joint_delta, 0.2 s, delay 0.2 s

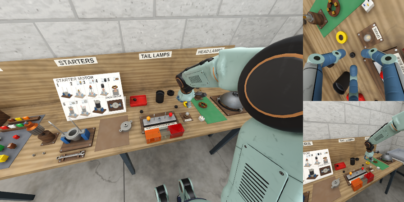R joints 7 7 108 -28 39 -103, 482 -136 151, 26 -35 -90, -39 81 -43, 38, tips 0 -27 147, 23 13 147, -23 14 146. Torso joints 160. Base. Camera 61 192 615, 71 -16 -69, -22 -98 0

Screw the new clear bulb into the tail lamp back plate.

R514537557386443570501t500500500i500500500m500500500 B500500500
